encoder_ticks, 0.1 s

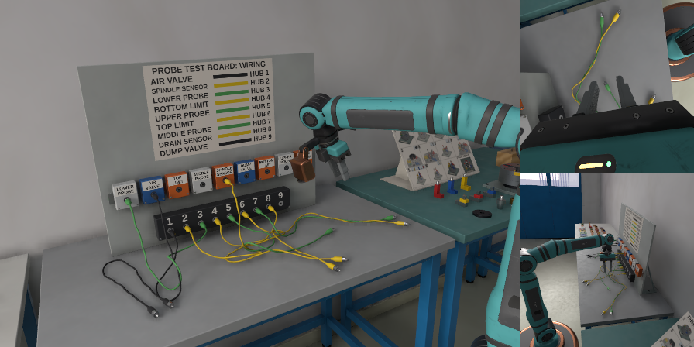R joints 1 -8 100 -22 97 -68, 543 -93 205, -16 -36 -92, -91 41 -1, 33. Base. Camera 12 948 582, 61 -74 -30, -78 -62 -5
2063,1961,3181,1801,3149,1277,33,0,0,2048

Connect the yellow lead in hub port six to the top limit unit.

2140,1957,3193,1846,3207,1466,33,0,0,2048
